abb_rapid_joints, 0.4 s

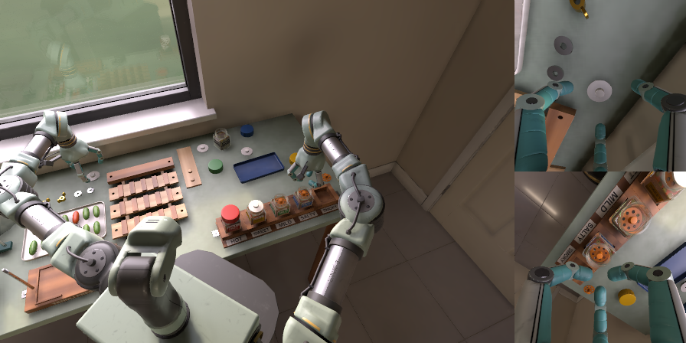R joints 105 6 -103 56 -107 108 131, 608 -39 139, 0 -1 -100, 47 88 -1, 25, tips 0 -21 132, 17 10 132, -18 10 132. L joints 105 92 -102 69 -127 108 49, 312 733 55, 5 4 -100, -29 96 2, 93, tips 0 58 147, 45 -26 147, -46 -26 147. Torso joints 261. Base. Camera -30 -196 929, 57 31 -76, 49 -87 1
T_ROB_R: MoveAbsJ [104.8,6.4,-103.0,56.3,-106.6,108.3,131.1], vmax, fine, tool0;
T_ROB_R: g_MoveTo 25.1;
T_ROB_R: Set_thumb [0.0,-20.8,132.1];
T_ROB_R: Set_index [17.5,10.0,132.1];
T_ROB_R: Set_middle [-17.8,10.4,132.3];
T_ROB_L: MoveAbsJ [104.8,92.5,-101.8,69.0,-127.3,108.1,48.5], vmax, fine, tool0;
T_ROB_L: g_MoveTo 92.9;
T_ROB_L: Set_thumb [0.0,58.3,146.5];
T_ROB_L: Set_index [45.4,-26.1,146.7];
T_ROB_L: Set_middle [-45.6,-26.4,146.5];
Set_torso [260.5];
Set_base [0.0,0.0,0.0];

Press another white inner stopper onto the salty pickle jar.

T_ROB_R: Set_thumb [0.0,-20.3,132.1];
T_ROB_R: Set_index [17.6,10.1,132.0];
T_ROB_R: Set_middle [-17.6,9.9,132.2];
T_ROB_L: MoveAbsJ [104.7,92.4,-101.9,68.9,-127.2,107.9,48.8], vmax, fine, tool0;
T_ROB_L: g_MoveTo 62.3;
T_ROB_L: Set_thumb [0.0,45.7,146.5];
T_ROB_L: Set_index [28.9,-16.6,134.5];
T_ROB_L: Set_middle [-28.7,-16.3,134.9];
Set_base [0.0,0.1,0.0];
